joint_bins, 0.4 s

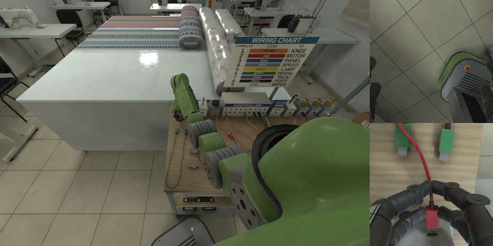R joints 13 40 19 44 133 133 59, 634 -317 51, -4 3 -100, 50 87 1, 0, tips 19 -4 146, 18 5 146, -18 14 146, -18 -13 146. L joints 54 -19 57 75 61 -150 119, 299 499 26, 0 0 -100, 38 -93 0, 126, tips 18 74 147, 18 -74 147, -18 -74 147, -18 74 147. Torso joints 723. Base. Head -30 50. Camera 100 -38 715, 56 -32 -76, -50 -87 0

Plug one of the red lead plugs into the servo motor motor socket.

129 144 115 118 137 114 135 0 128 128 128 128 128 128 128 128 128 128 128 128 128 128 128 128 128 128 128 255 128 128 128 128 128 128 128 128 128 128 128 128 128 128 128 128 128 128
